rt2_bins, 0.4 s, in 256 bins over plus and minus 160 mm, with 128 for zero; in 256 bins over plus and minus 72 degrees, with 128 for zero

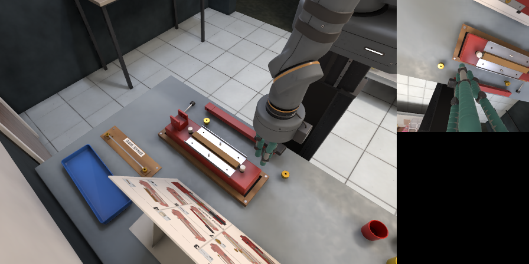R 370 28 101, -1 1 -100, 88 -47 -1, 19. Base. Camera 724 129 665, -42 -42 -80, -68 74 -3

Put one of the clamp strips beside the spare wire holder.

0 172 53 132 127 128 91 218 128 128 128
